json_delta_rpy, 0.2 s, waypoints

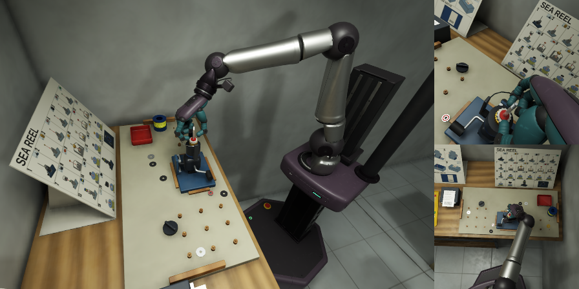R 493 -231 1031, 1 26 -97, 99 -13 -3, 13, tips 17 27 107, 18 67 108, 6 44 74, -10 40 66, -21 39 59. Base. Camera 809 232 1484, -52 -57 -64, -79 61 9

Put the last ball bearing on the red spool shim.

{"arm": {"position": {"x": 0.5, "y": 8.2, "z": 30.1}, "rotation": {"roll": -3.0, "pitch": 0.5, "yaw": 1.0}, "grip": 0.14, "thumb": {"thumb_x": -0.3, "thumb_y": -0.7, "thumb_z": 0.0}, "index": {"index_x": 0.0, "index_y": 0.6, "index_z": 0.0}, "middle": {"middle_x": 0.0, "middle_y": 0.1, "middle_z": -0.6}, "ring": {"ring_x": -0.1, "ring_y": -0.1, "ring_z": -0.3}, "little": {"little_x": 0.2, "little_y": 0.0, "little_z": 0.0}}}
